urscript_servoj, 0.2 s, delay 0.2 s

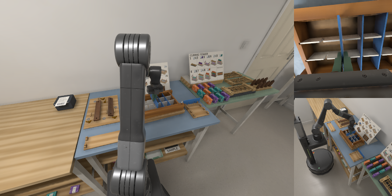R joints 21 36 80 0 64 -24, 519 -245 967, 0 0 -100, 6 -100 0, 3. Torso joints 437. Base. Camera -85 -24 1490, 76 -20 -62, -26 -97 0
servoj([0.3647, 0.6310, 1.3929, 0.0007, 1.1199, -0.4210])
rq_move(248)
set_torso([0.437])
set_base([0.000, 0.000, 0.0000])

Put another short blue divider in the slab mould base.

servoj([0.3640, 0.6443, 1.4041, 0.0007, 1.0949, -0.4202])
rq_move(255)
